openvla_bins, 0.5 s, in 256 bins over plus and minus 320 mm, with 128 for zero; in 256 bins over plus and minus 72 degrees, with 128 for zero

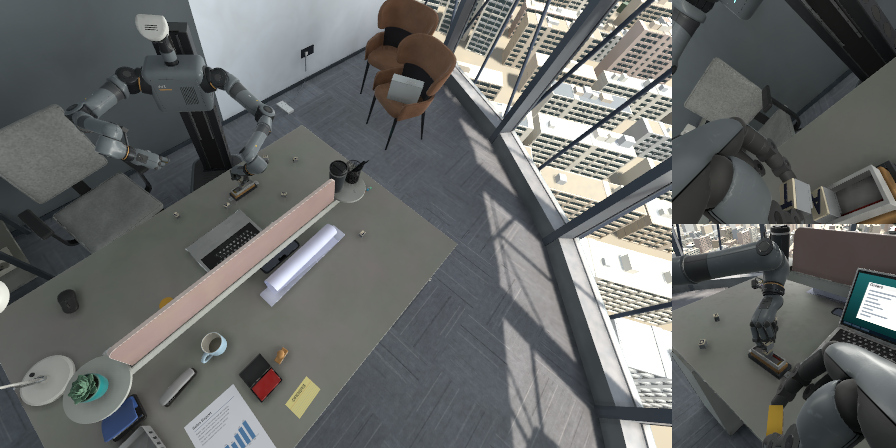R -804 -297 1343, 0 -9 100, 92 40 4, 12, tips 17 27 124, 25 65 125, 6 45 64, -14 43 57. L -514 -228 1542, -30 61 74, 87 50 -6, 12, tips 16 -27 123, 25 -65 124, 6 -45 64, -14 -43 56. Base. Camera 1358, 10 -50 -86

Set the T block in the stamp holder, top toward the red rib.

128 128 128 128 128 128 0 128 128 128 128 128 128 128 128 128 128 128 128 139 120 139 129 128 127 0 128 128 128 128 128 128 128 128 128 128 128 128 128 128 128
